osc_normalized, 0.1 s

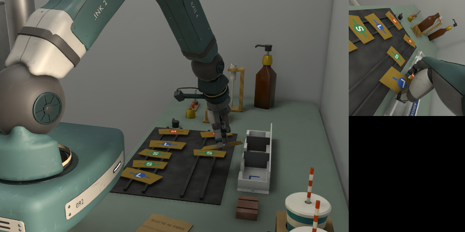R 271 518 88, 22 -19 -96, 0 98 -20, 33, tips 15 12 125, 15 77 126, 6 43 69. Base. Camera 457 -524 526, -28 90 -33, 96 29 0

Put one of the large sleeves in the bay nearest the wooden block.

[0.071, -0.016, 0.019, -0.126, -0.070, 0.257, 0.62, 0.000, 0.000, 0.000, 0.000, 0.000, 0.000, 0.000, 0.000, 0.000, 0.000, 0.000, 0.000]
